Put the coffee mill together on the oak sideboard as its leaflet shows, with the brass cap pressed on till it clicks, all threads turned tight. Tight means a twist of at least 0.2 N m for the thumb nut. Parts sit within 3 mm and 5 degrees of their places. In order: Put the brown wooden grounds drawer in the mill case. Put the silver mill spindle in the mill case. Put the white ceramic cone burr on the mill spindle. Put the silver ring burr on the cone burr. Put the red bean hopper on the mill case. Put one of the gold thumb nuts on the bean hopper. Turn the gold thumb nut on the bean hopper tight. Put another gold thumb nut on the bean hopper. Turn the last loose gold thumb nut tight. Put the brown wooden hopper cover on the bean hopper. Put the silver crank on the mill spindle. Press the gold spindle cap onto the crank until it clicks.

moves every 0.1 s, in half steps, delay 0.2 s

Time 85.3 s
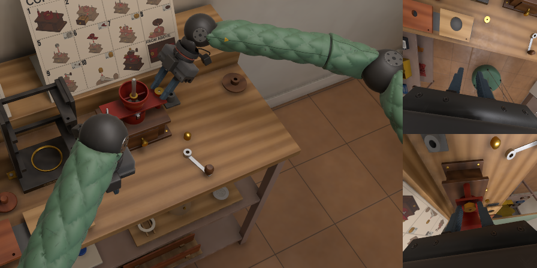C555 R503787477459585467563500422034e651739474 L478756380499600500588501547030e449744265

R504500501542500450500
R508500504539500453500
R507496502530500464500
R507496502518500479483
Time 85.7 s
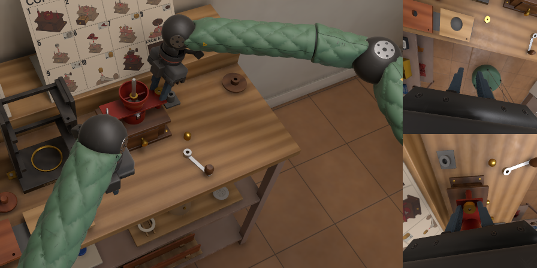C555 R503788477486598489563500422034e639725467 L478756380499600500588500547030e449744265

hold
hold
hold
hold
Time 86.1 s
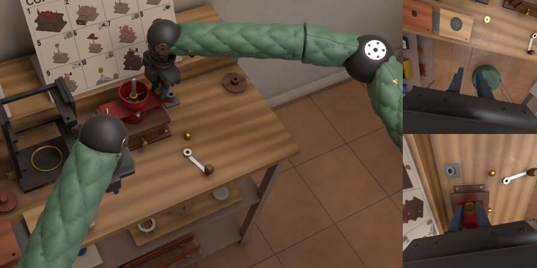C555 R504788478499600499563500422026e630718461 L478756380499600500588501547030e449744266

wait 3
R501498497
hold
hold
R501498497500534500500
R501498497500568500500
R501498497500590500500e477488482
